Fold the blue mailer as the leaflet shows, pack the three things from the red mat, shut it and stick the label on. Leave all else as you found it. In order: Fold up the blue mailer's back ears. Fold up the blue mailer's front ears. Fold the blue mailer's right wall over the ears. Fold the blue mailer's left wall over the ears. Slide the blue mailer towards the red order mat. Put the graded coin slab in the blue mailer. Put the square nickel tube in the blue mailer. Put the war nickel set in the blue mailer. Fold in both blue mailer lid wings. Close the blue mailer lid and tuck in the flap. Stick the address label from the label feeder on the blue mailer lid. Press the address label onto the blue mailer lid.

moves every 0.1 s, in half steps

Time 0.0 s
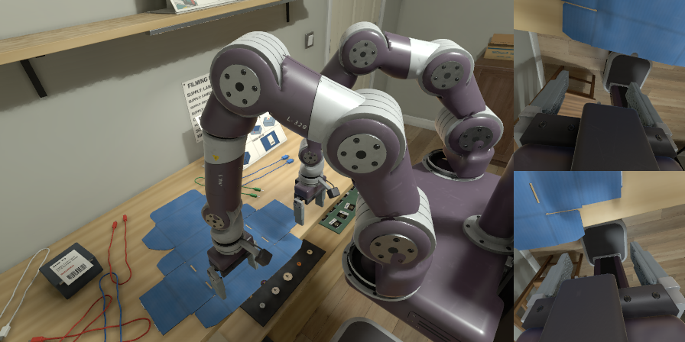C535 R527661414500600500570500571094e550538408 L473650351500600500571500571094e495527344

R503498500500500500460 L503498500500500500460
R521496513497500497460 L510498501494500494460
R553490532491500492460 L521498498487500487460
R580486550487500487460 L533498498479500479460
R597484562484500485460 L540496500473500473460
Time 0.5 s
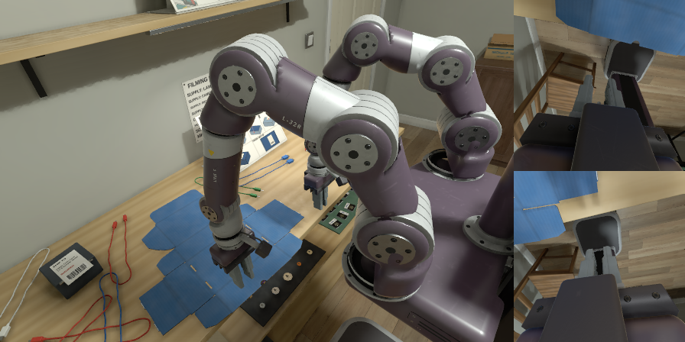C535 R539659422507599493570500571000e554536415 L478650351512599489571500571012e494528348

R607482566483500483485 L540494500473500473477
R609482566484500482500 L537496497474500475500
R608482564484500482500 L531496497477500478500
R608480564483500480500 L527496498481500482500
R604480563486500480500 L518498498489500489500
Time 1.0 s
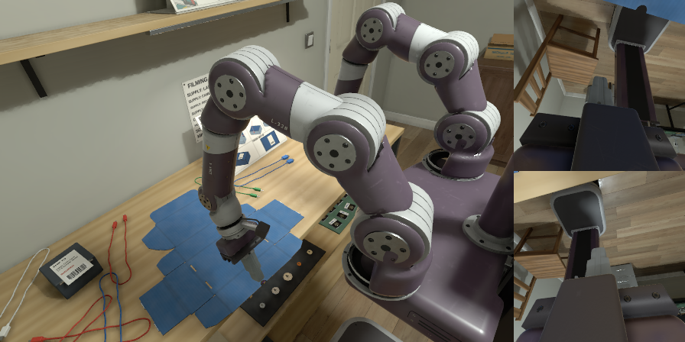C535 R567654439521595476571502571000e569534435 L486649351531590469571500571000e492533356

R598482560487498482500 L510498499
R584484552489498483500
R571486542490500485500 L501498499500500500500
R547492527494500489500
R520496511
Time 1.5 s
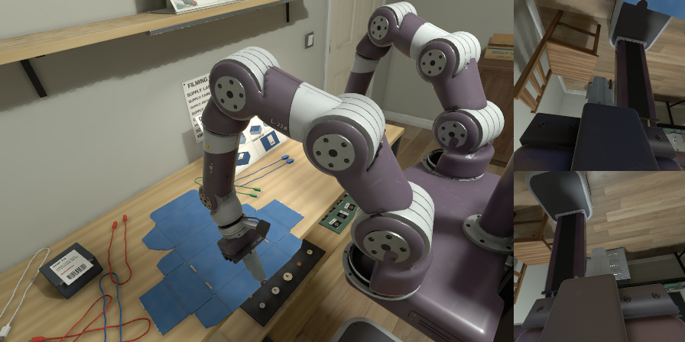C535 R585651450531589467571501570000e579536446 L486649351532589468571500571000e491534357

hold
hold
hold
hold
hold
L503498497
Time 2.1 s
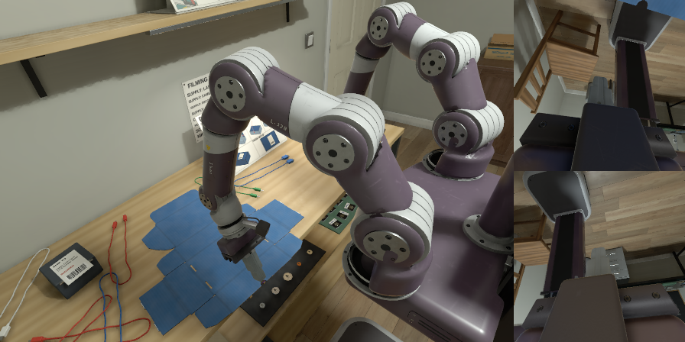C535 R585651450532589468571500571000e579536446 L486649351532589468571500571000e491534357

hold
hold
hold
B502504506
B507514521
B513525538
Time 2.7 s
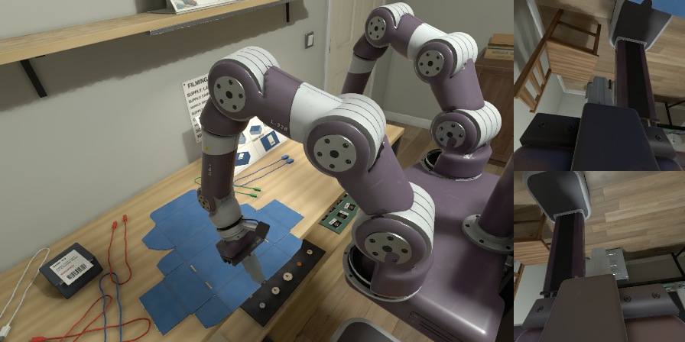C535 R581651450533589468569501573000e574536445 L485648348532589468569501573000e489534353

B517532549
R491496494 B517532549
B513526539
B507514522
L516492504
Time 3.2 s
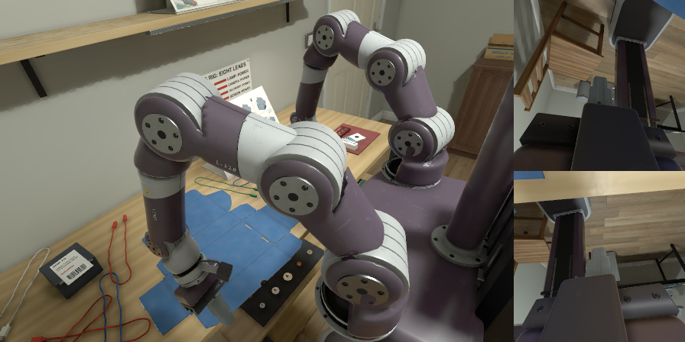C535 R549651441538589474557499582000e546536437 L469650326538589474557499582000e475534333

hold
hold
hold
hold
hold
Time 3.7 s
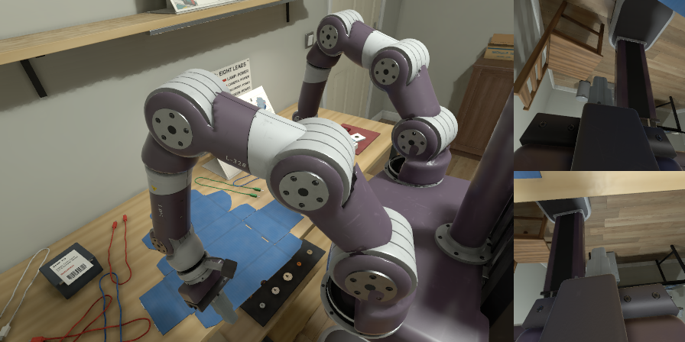C535 R550651442537589474557500582000e546536437 L471649327537589474557500582000e475534334

hold
hold
hold
R487502502503502503500 L486504511503502503500
R469506503504502504500 L468508524506502506500
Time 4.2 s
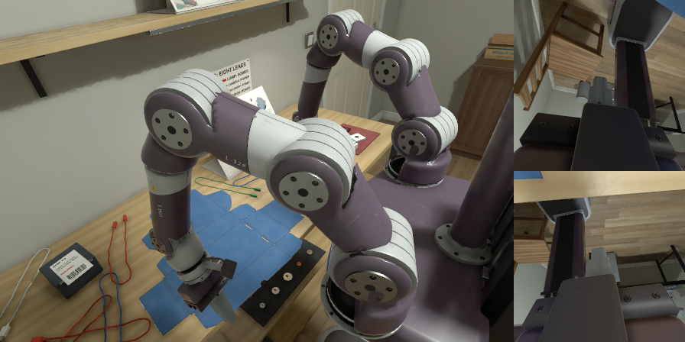C535 R550651442537590474558500582000e545536436 L470649328536590474558500582000e474534334

R453512507504504507500 L452512537510504510500
R442516510507506510500 L441516549511506514500
R431518513510506513500 L431520556513506515500
R424518515511508514500 L426522561514506517500
R418518515511508514500 L423520564516506518500
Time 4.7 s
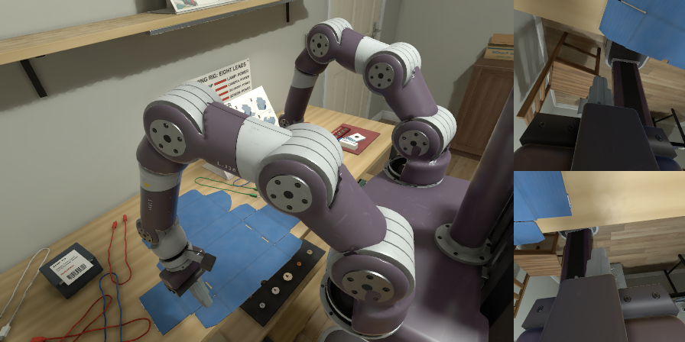C535 R533656446528594480562499579000e539540435 L453654342524595482562499579000e471540339

R415520515511508514500 L423520561516508518500
R417520516511508514500 L421520563517508517500
R418520515511508514500 L423520564517508517500
R417520516511508517500 L423520564516506518500
R417520516511508517500 L421520563516506518500
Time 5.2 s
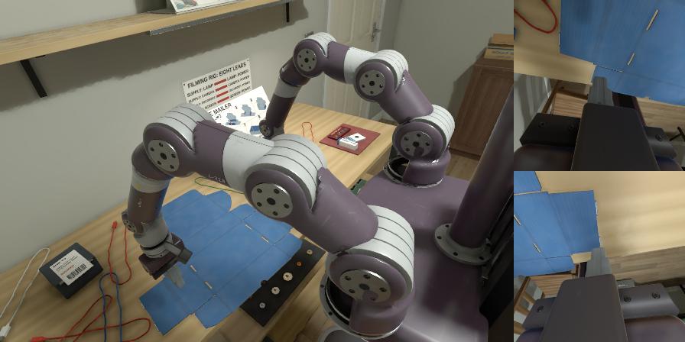C535 R510661450515598488567498574000e531547433 L431660359509599494567498574000e467550344

R420518516511508514500 L423520564516508518500
R420518516511506514500 L423518564516508518500
R421524515511506514500 L423518564516506518500
R428532513511508514500 L426522561516506518500
R446544512509506511500 L435538554514506517500
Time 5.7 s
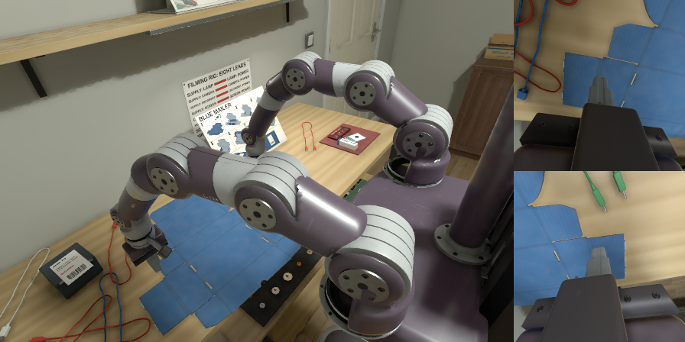C535 R488668455503600498573499569000e523557431 L410666376494600507572499569000e462565348

R468554507504502507500 L451552541511504514500
R486554503 L472558523
R499550501 L490560507
R504540499 L499550501503500503500
R503530500 L504540499
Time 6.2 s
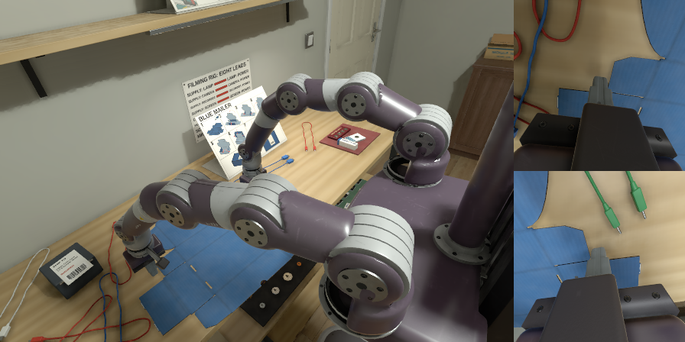C535 R483682456501600500573500568000e520570432 L402681382489599512573500568000e460584350

R503524500 L504528499
R503518500501500501500 L501520499
R501514499 L501514499
R501510499 L501512499
R500508500
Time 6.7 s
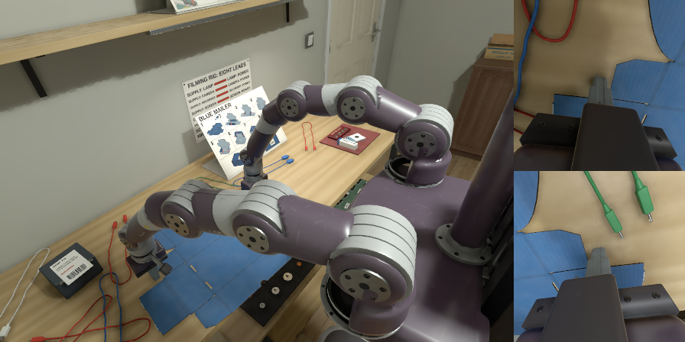C535 R484687456500600500573500568000e519574432 L402685382488598513573500568000e460589350

hold
hold
R496504496 L509508503
R491502492 L514502506501500501500
R487502487 L517502508
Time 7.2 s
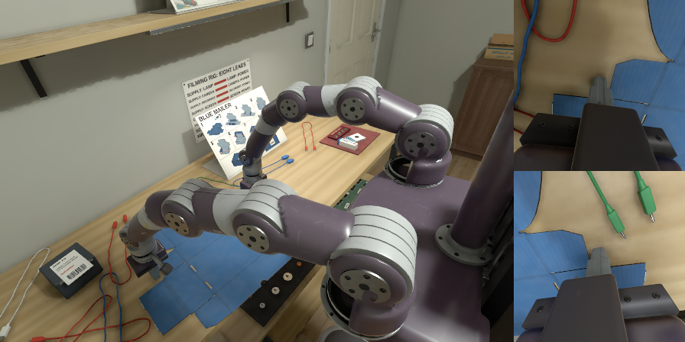C535 R483687455501600500573499568000e519575432 L403685382487598513573500568000e460587350

R490502487 L518502510
R494502489 L516502510
R499500493 L513500507
R500494494 L510494504
R499486493 L510486504
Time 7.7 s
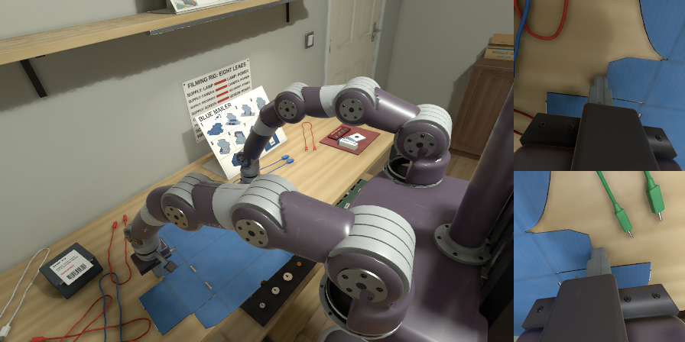C535 R481686454501600501573499568000e518574431 L404685384487598513573501568000e461585351

R496476493 L510476504
R494468492 L513470507
R490464490 L517468508
R486462486 L520464511
R480458480 L526462517
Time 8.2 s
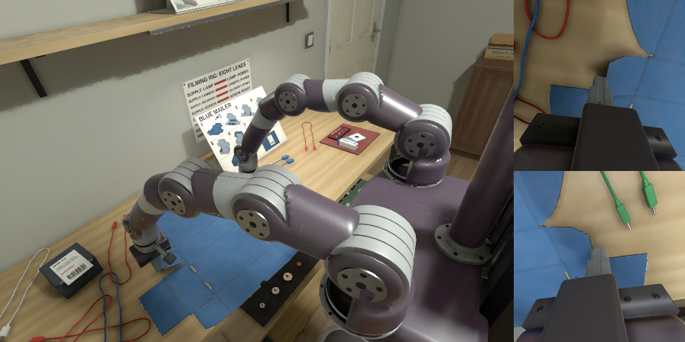C535 R480679453501600501573499568000e518568429 L406677385486598513573501568000e462576352

R476460476 L528464522
R472474472 L534476525
R466488466 L538490529
R457506458 L547506538
R456512456 L546510542
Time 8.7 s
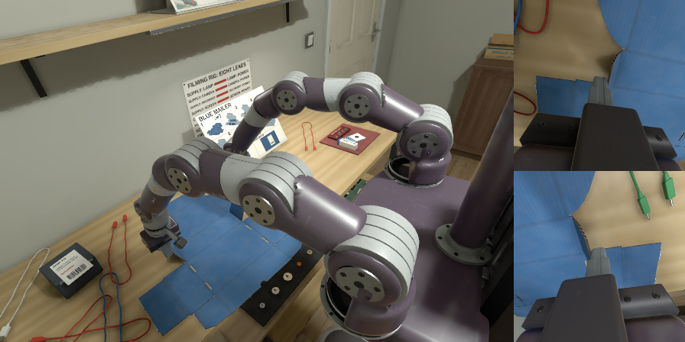C535 R471673445501600501573499568000e515566423 L414671393487598513573501568000e466569357

R462508459 L546508536
R467504465 L540504531
R470510468 L537510528
R474520472 L531520525
R477526478 L526528522
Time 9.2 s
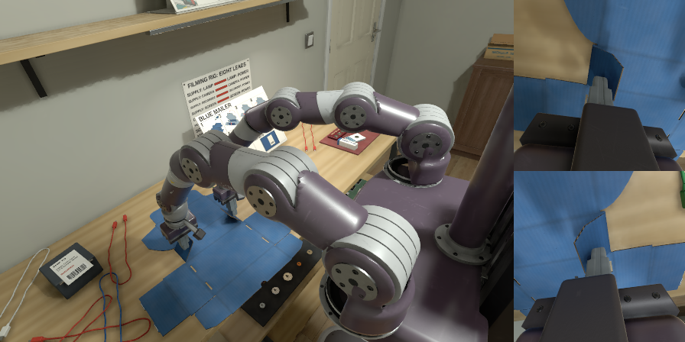C535 R462677436501600500573499568000e511574417 L424675402487598513573500568000e471570363

R483530480 L521530518
R489530486 L517528511
R494526492 L511524506
R499518496 L507518501
R501510496 L504512501499500499500
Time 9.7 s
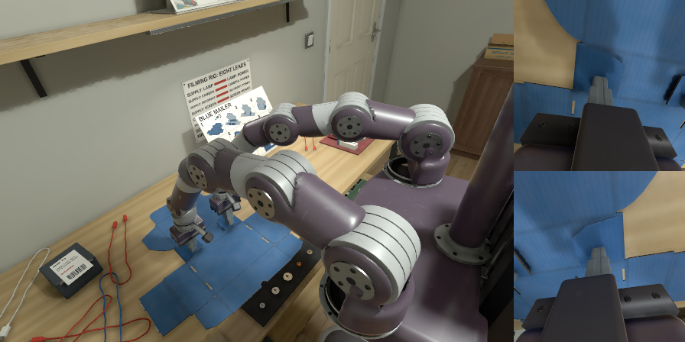C535 R458684433500600500573499568000e509582415 L428683405488598513573500568000e472576365

R506490489 L507498499496500496500
R513474476 L514486494491500492500
R532464462 L524474484484500487500
R556464451 L534464469480500483500
R582474454 L543468436487500487500
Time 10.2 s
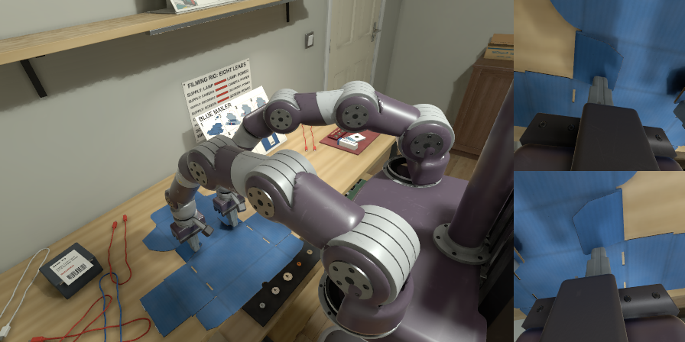C535 R465678425500600501573500568000e510569411 L432679401497600503573500568000e473574366

R596484463 L546478408494500494500
R604492477 L532486394497500497500
R609494489 L513492387
R609496495 L502494384
R609496495 L499494384
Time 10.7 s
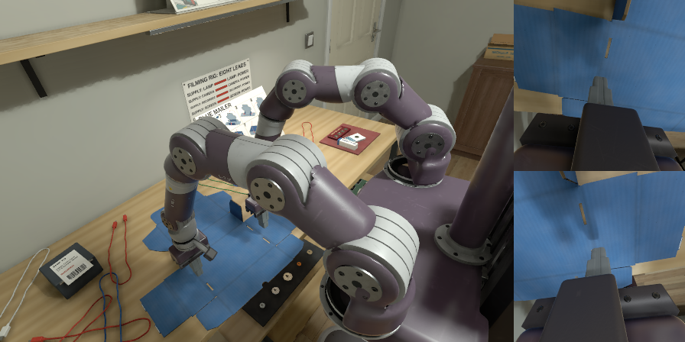C535 R492676419499600500573500568000e518554411 L439675374500600501573500568000e470559354

R606496495 L499494387
R598498495 L499496393
R582506497 L499502407
R565514497 L498510425
R538522498 L500522455
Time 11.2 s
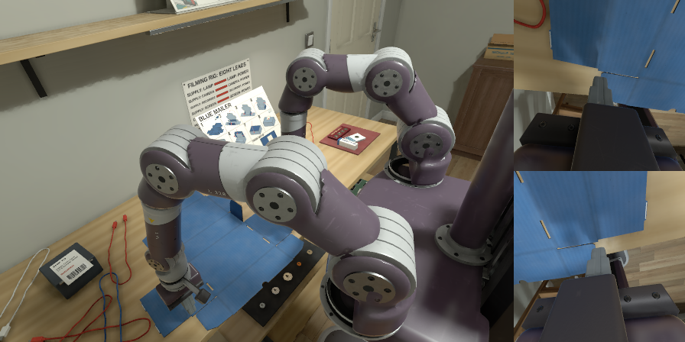C535 R516677418500600500573500568000e524551414 L438676347500600501573500568000e465555338

R516528501 L500530483
R504520501500502500500 L500520497
hold
hold
hold
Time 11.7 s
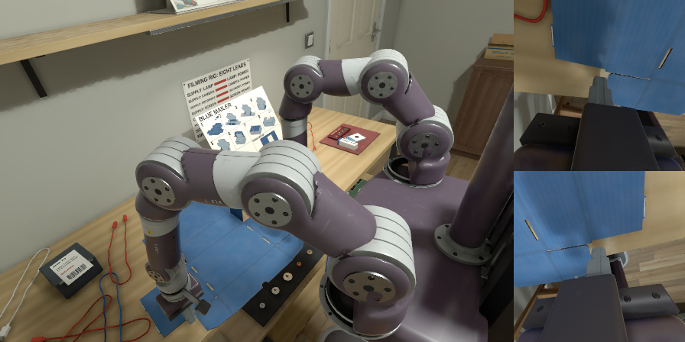C535 R517681418500600500574500568000e523554415 L438680345500600500573500568000e463559337

L501498499
hold
hold
L500498500
hold
hold
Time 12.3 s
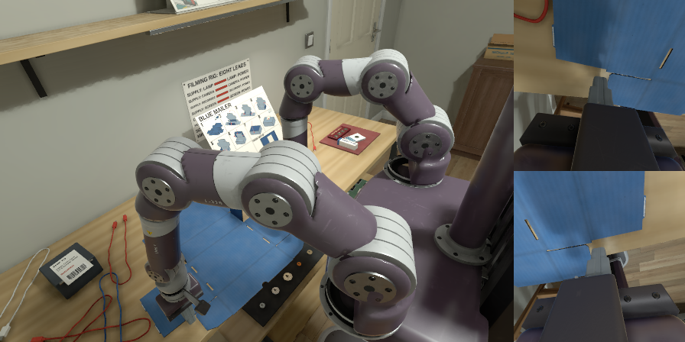C535 R517681418500600500574500568000e523554415 L438680345500600500573500568000e463559337

R504510493 L507510496
R507520487 L511520491
R506522491 L510520493
R503518497 L506516497
R503514500 L503514500
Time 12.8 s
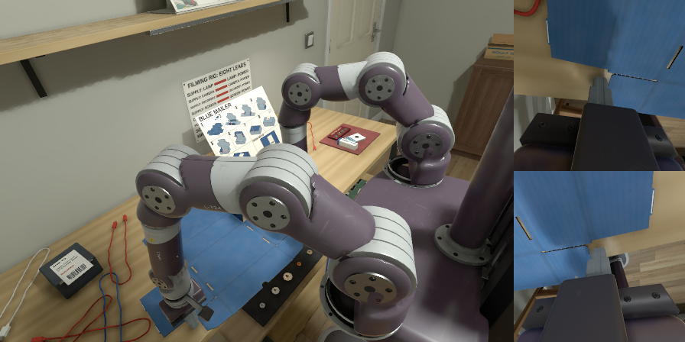C535 R518686416500600500574500568000e521559414 L439685344500600500573500568000e462562337

R501512499 L504512501
R494506494 L509506506
R490506490 L513504510
R490506490 L510502510
R493502493 L507500507
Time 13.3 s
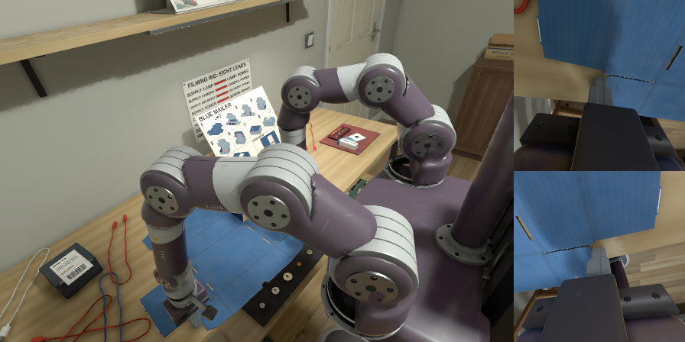C535 R517686415500600500573499568000e520560413 L440686345500600500573501568000e462563338

R496496496 L506494503
R496488496 L506486503
R494476494 L510476504
R493468496 L511468506
R490464493 L516464510
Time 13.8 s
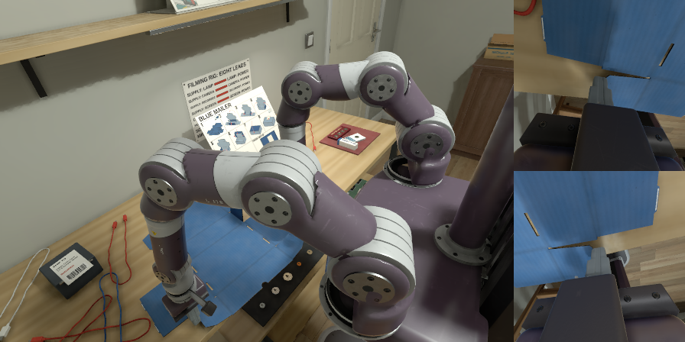C535 R517682414501600500574499568000e521556412 L441682346499600499573501568000e464559338

R486462489 L518462513
R479460485 L523462517
R474462480 L528464520
R467472473 L534474525
R462486468 L540488531
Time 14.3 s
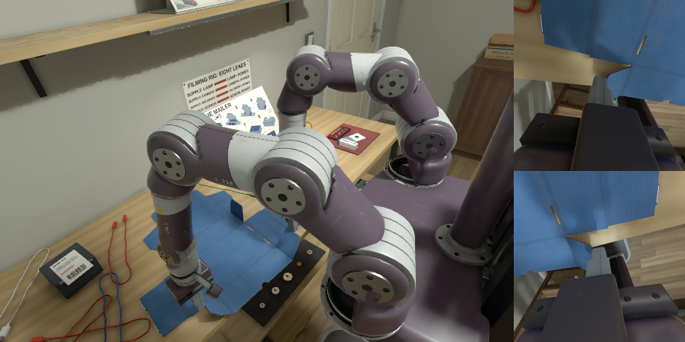C535 R512672410501600500574499568000e523547406 L445671350499600499573501568000e469549341

R454504461500498503500e476508465 L547506538e511500514
R453510457 L546510542
R460508458 L543508536
R469506463 L540506531
R471512469 L537510528
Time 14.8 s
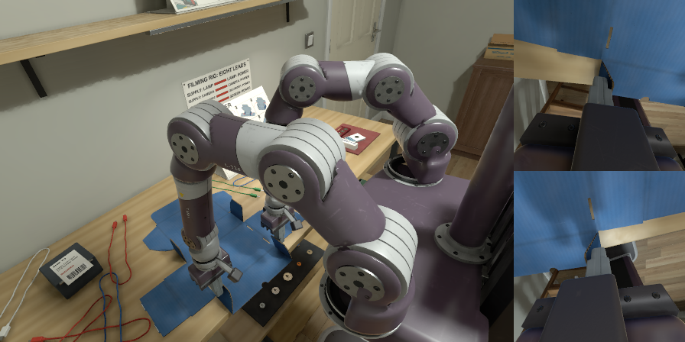C535 R501675400501600500573499568000e518550397 L457674360500600499573501568000e475550350

R473520473 L531518528
R477526478 L527526524
R483530480 L521530518
R489530486 L514530511
R494526492 L510524507
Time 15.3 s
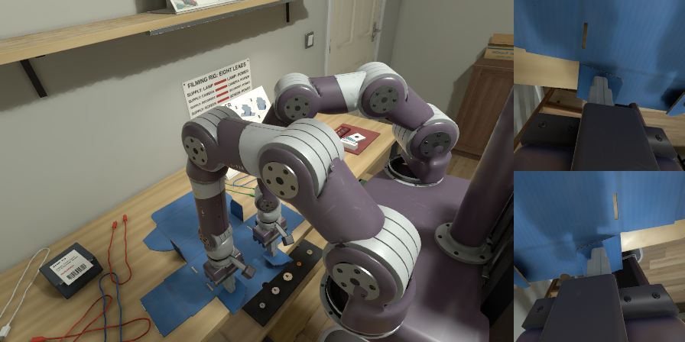C535 R495682394500600500573500568000e514558393 L462681366500600500573500568000e476556356

R499518496 L507518504
R501512499 L504512501
L503506500
hold
hold
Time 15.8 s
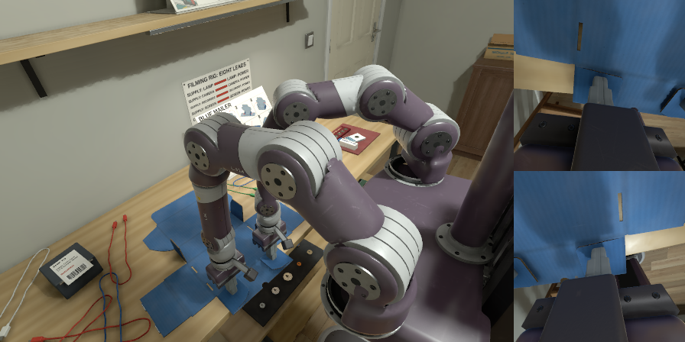C535 R494684394500600500573500568000e513560392 L463684366500600500573500568000e476559357

R508484486 L503480511500502500500
R517466469 L500458525500508500500
R541458450 L497452542504536499500
R566464444 L499462555508564494500
R576478465 L499476561511578494500
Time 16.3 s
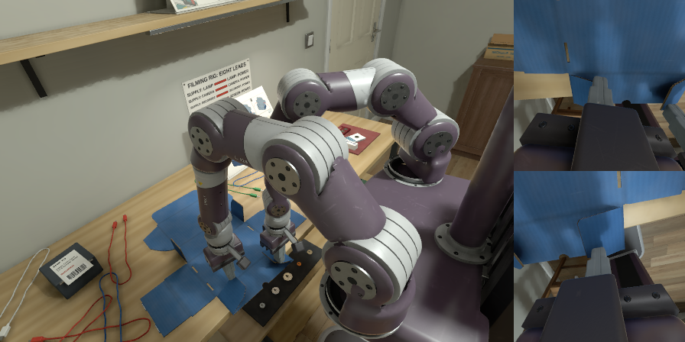C535 R502677384499600500573500568000e517552385 L463676375502600503588497547000e479553358

R575490495e527484496 L499486561514582494540e502504513
R561498518 L505494561516584496540
R541502527 L510500564520582497540
R524502518 L519504566523582497535
L525506566525580497500
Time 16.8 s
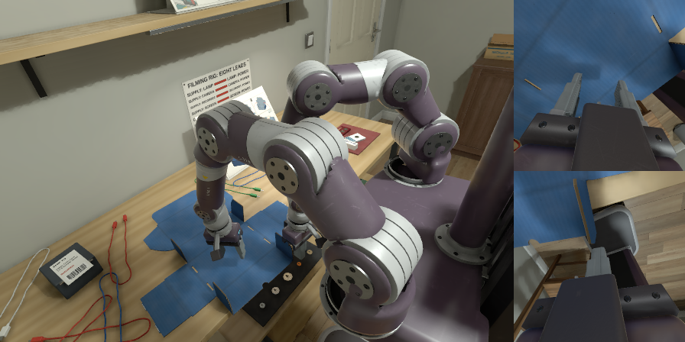C535 R515676387500600500573500568000e521549387 L464675392512598513595493471066e481557362

L524510561527576496500
L523516554525568497500
L516530538518546498500
L510542518508522500500
L504536504503508500500
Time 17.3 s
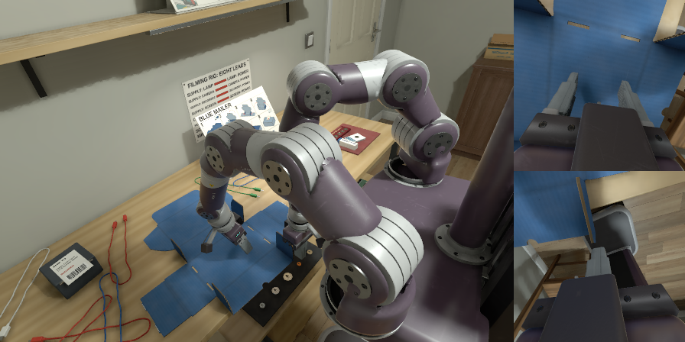C535 R515676387500600500573500568000e521549386 L469681404522595521569500427066e482568366

L501522499
R501498499 L501514499
L501510499
L501510499
hold
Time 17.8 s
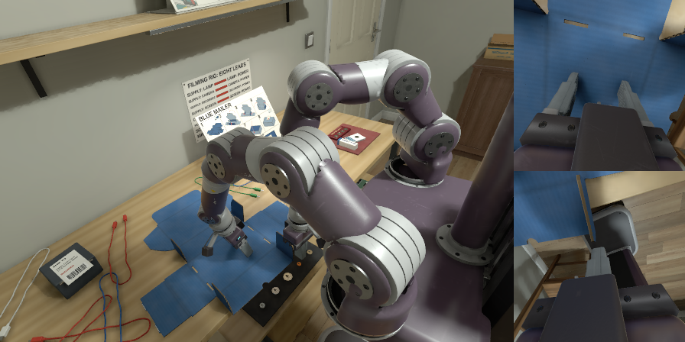C535 R516676387500600500573500568000e521549386 L469684404522595521568500426065e481571366

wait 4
R499498501
hold
hold
hold
R492500506 L501516499
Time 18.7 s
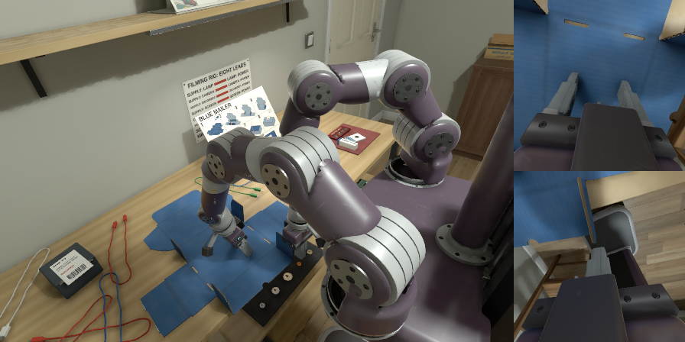C535 R515676387500600500573500568000e521549387 L469684404522595521568500426065e481571366

R485500510500502500500 L501522499
R486498511 L501524499
R487496513
R487492513500500497500
R487486513
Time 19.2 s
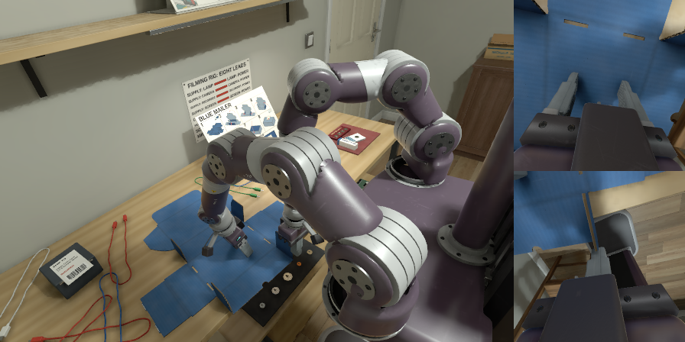C535 R513675389501600500574499568000e521549389 L469684404522595521568501426065e481571366

R483480514500500497500
R479476519500500497500
R475474523499500496500
R471472530500500494500
R464474537500500494500
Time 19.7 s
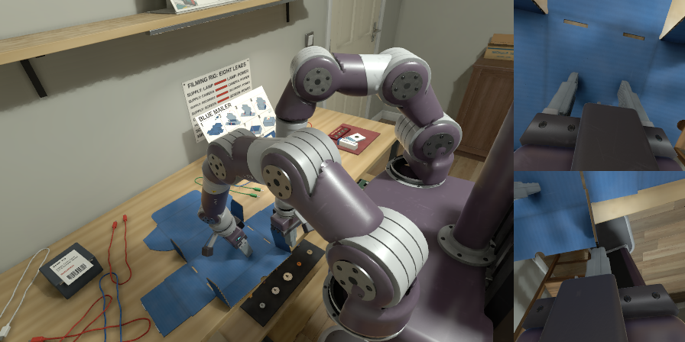C535 R509668394505600499574497568000e522544393 L469684404522595521568501426065e481572366

R459480541499500493500
R455488543499500493500
R455496546500500494500
R458506543500500494500
R464512540499500493500
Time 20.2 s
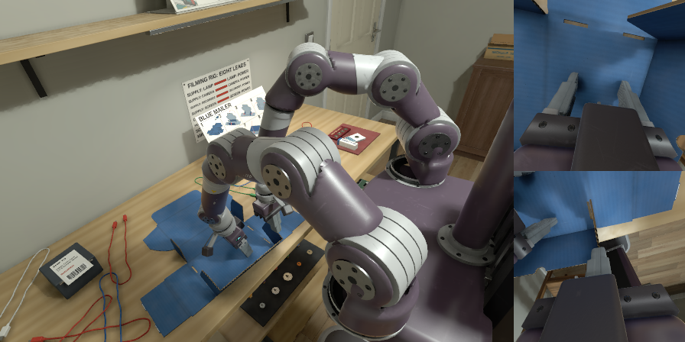C535 R499665404512599498573493568000e520545401 L469684404522595521568501427065e481571366

R471518533
R476520527499500496500
R483520517
R489516511
R500494503
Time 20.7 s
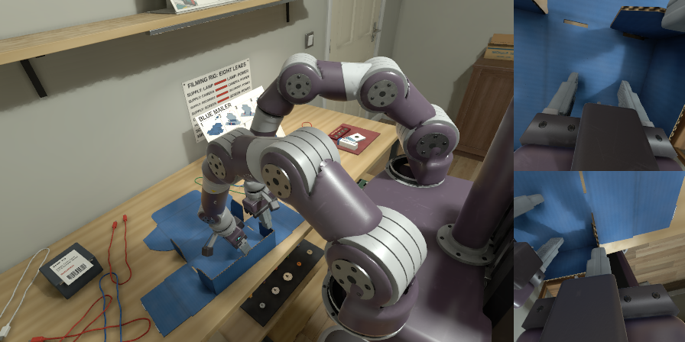C535 R493668410515599497573491568000e517551405 L469684404522595521568501427065e481571366

R501474501500500503500
R476466524501500510500
R451474553504500516500
R434484570507500518500
R430494577507500521500
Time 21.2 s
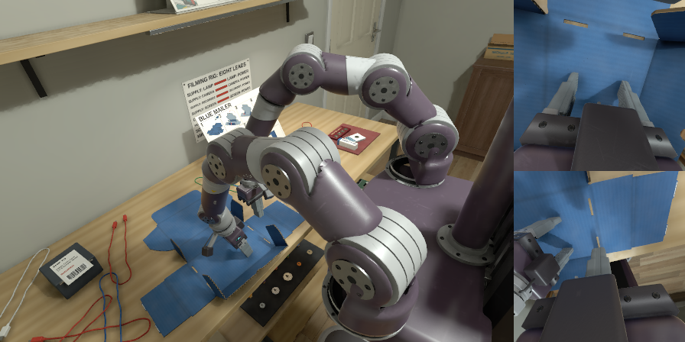C535 R485661419504600500573497568000e519547409 L469684404522595521568501427065e481571366

R428496578509500523500
R428496578509500523500
R427496577509500523500
R428500575509500523500
R433516571507500518500
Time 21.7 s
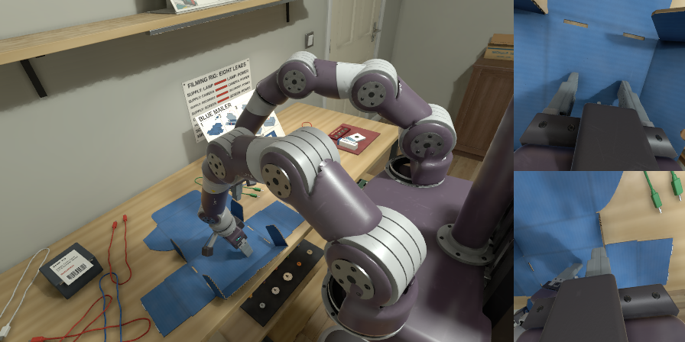C535 R466660440484599507573507568000e518553418 L469684404522595521568501427065e481571366

R441536565506500511500
R452550551
R465556536
R480552520
R492542509
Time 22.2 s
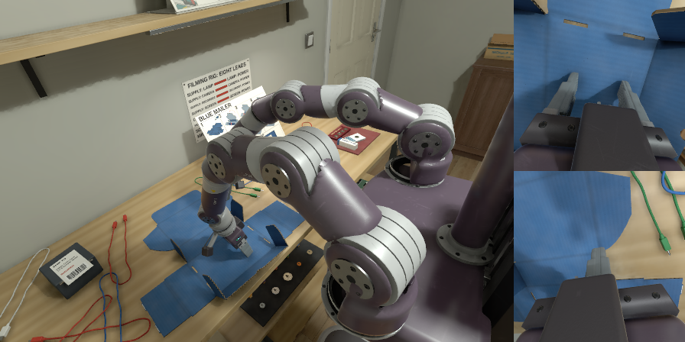C535 R455672452480598509573509568000e514572424 L469684404522595521568501427065e481571366

R496524501
hold
hold
hold
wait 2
R497502500
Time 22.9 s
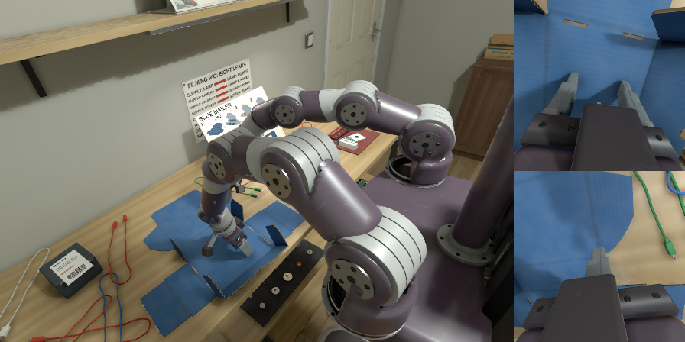C535 R455675453480597509573509568000e514575424 L469684404522595521568501427065e481571366

hold
R499502501
R499502501
hold
R500500500
R507500499
